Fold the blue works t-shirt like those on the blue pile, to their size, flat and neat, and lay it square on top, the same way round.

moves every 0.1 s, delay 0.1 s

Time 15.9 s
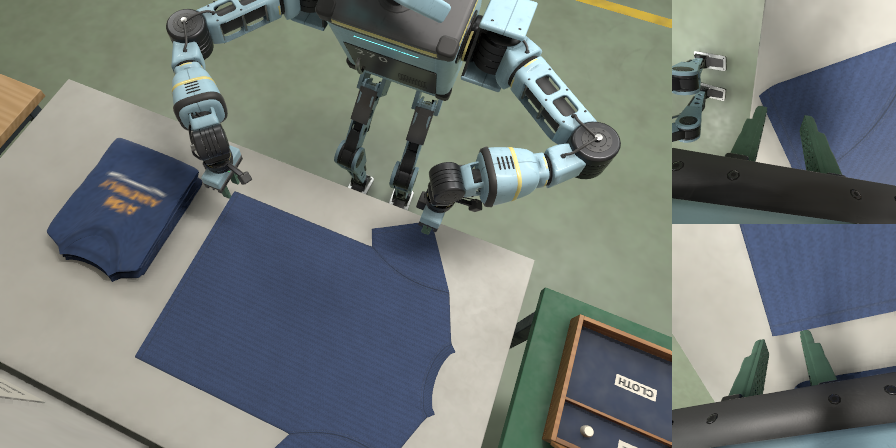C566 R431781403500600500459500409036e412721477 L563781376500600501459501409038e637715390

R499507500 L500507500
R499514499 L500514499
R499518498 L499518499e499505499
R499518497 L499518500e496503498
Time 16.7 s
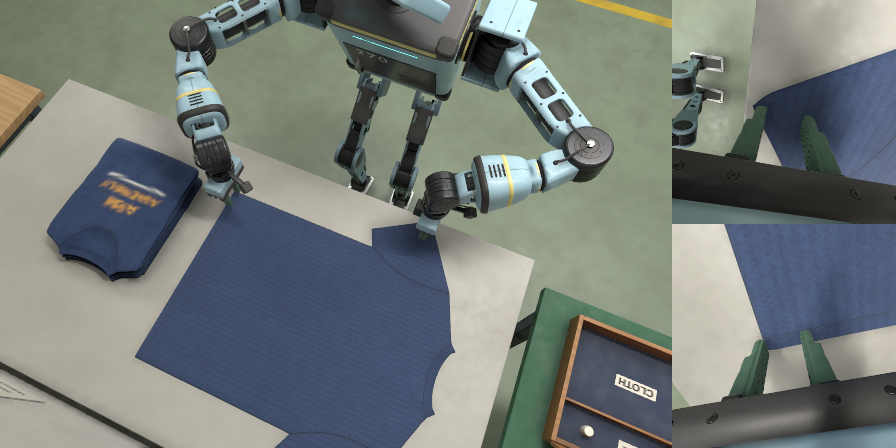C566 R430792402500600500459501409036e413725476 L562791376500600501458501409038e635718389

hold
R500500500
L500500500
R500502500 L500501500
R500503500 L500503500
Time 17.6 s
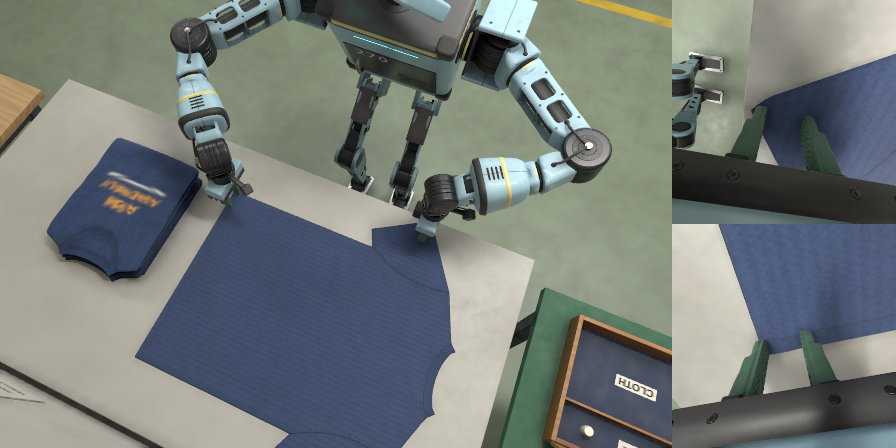C566 R430794402500600500459500409036e413726476 L562794376500600500458501409038e635719389

R500504500 L500503500
L500504500
L500503500500500500500
R500504500
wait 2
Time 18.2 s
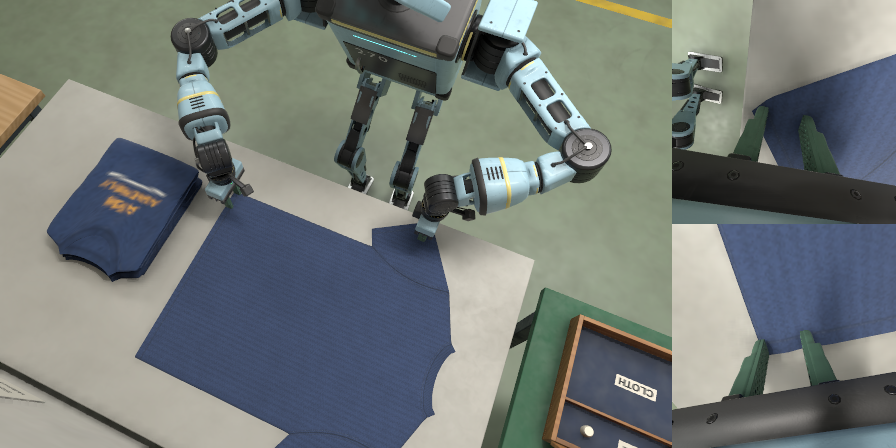C566 R430794402500600500459500409036e413726476 L562794376500600500458500409035e635720389

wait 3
R500504499500500500491 L500503499500500500493
R499503498 L499503498
R499504498501500500493 L499503497500500500490
R499504497 L499503496
R499504497500500500495 L499503496500500500496
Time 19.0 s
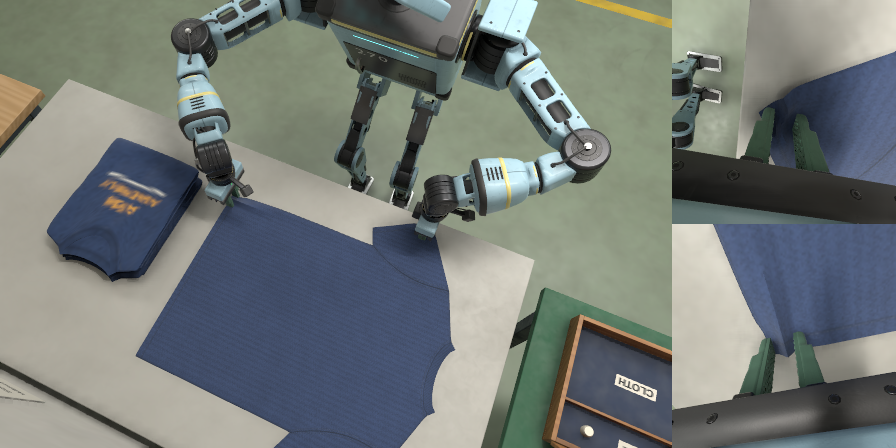C566 R429794401500600500459500409022e413726475 L562794376500600500458500409021e635720389

R498504496 L498503496
R498503497501500499493 L498503497500500499493
R498504496 L499503496
R498504497500500500497 L499503496500500500497
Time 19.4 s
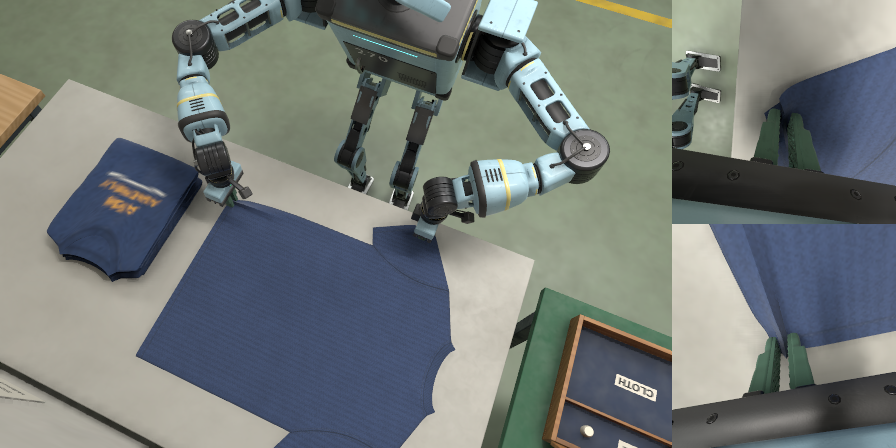C566 R429794399500600500459500409009e414726474 L561794374500600500458500409010e634720388

R498504497 L499503496
R499504498 L499503497
R499504498 L499503497500500500495
hold
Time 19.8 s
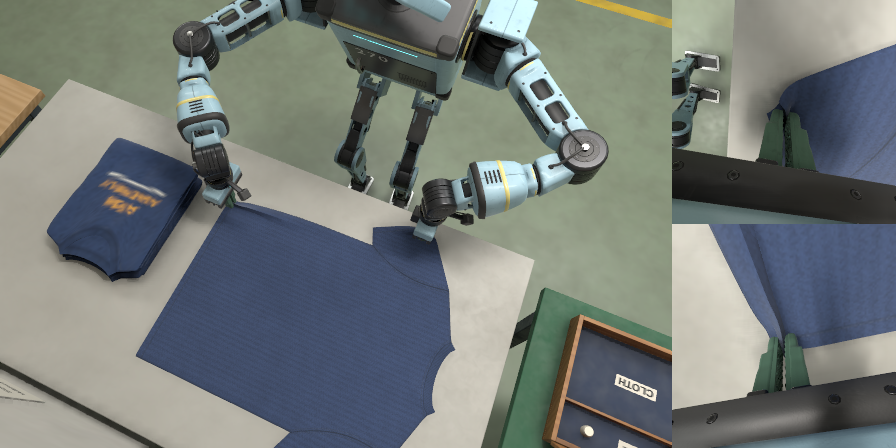C566 R428794398500600500459500409005e415726473 L561794373500600500458500409005e633720388

hold
hold
L500504499
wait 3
R499503499 L501503500
R499499499501500499500 L501499500500500499500
R500495500 L501496500
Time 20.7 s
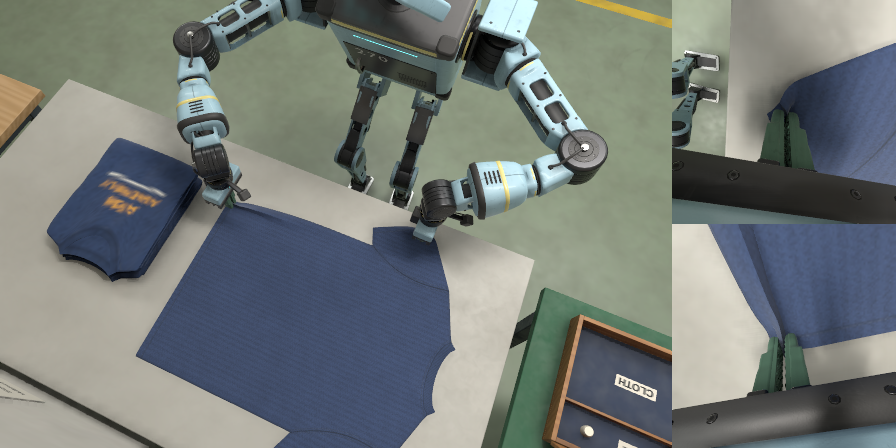C566 R428794398500600500459500409005e415726473 L560794373500600500458500409003e633720388

R502494504 L502494504501499499500
R504495509 L504495508502499499500
R505496512 L505496511503500499500
R505496512 L505496513503500498500
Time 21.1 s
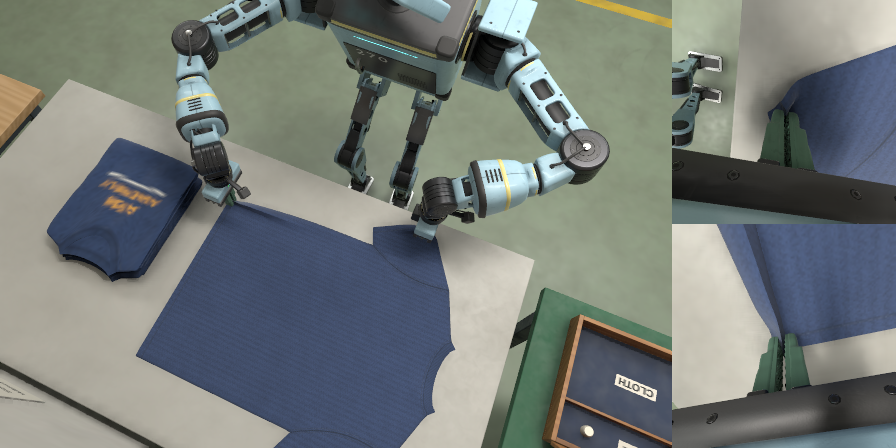C566 R429792400500600500458501409005e414726474 L561792374501600501459501409003e634719388

R506496514 L506495514503500498500
R507496516 L507495515504500498500
R507497517 L508496517504500498500
R508498517 L508498518504500498500
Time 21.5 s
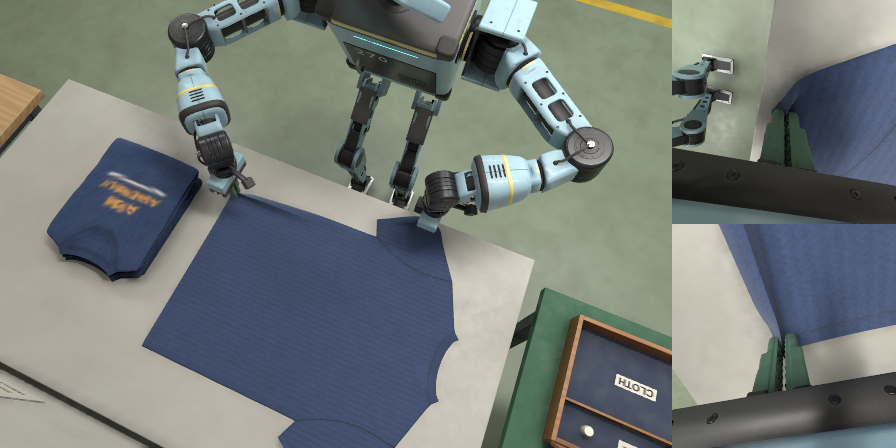C566 R432791406500600500458500409005e411725479 L564790380503600506459507409003e636719389

R508499519 L508499519505500498500
R508500520 L509500519505500498500
R508500520e494497513 L509499520505500498500
R509500520e495496512 L509499520505500498500e506498503
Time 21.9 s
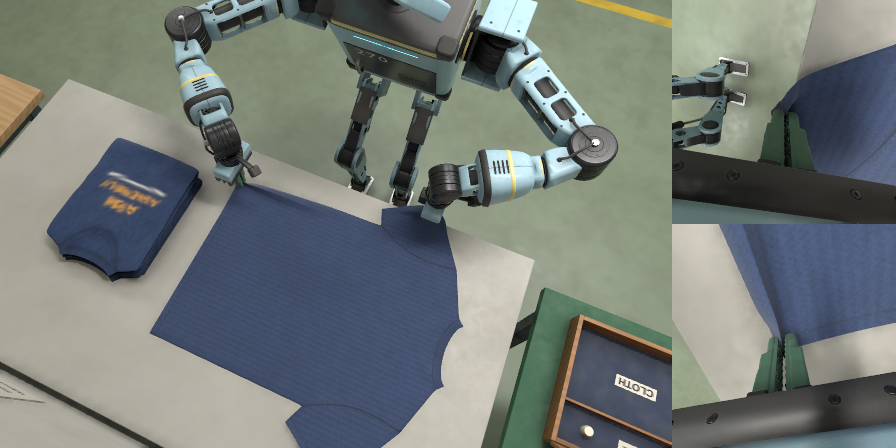C566 R435790413500600500458500409005e408725485 L568790388506599512459513410003e639719390

R509500520 L509499520505500498500e506497503
R509500521 L509499520505500498500
R509500521 L509500521505500498500
R509499520 L509499520504500498500
